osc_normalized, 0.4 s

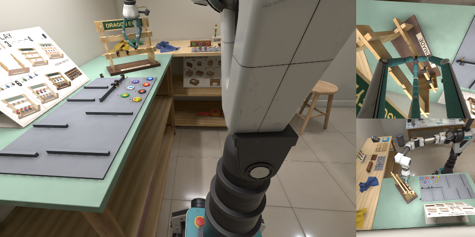R 465 -734 955, 12 -18 -98, 42 90 -12, 13, tips 0 -13 199, 11 6 199, -12 7 199. Base. Camera 118 256 1143, 10 -81 -58, -99 -9 -5

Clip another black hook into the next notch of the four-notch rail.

[0.001, 0.001, -0.062, 0.004, -0.001, 0.006, 1.00, 0.000, 0.000, 0.000, 0.000, 0.000, 0.000, 0.000, 0.000, 0.000, 0.000, 0.000, 0.000]
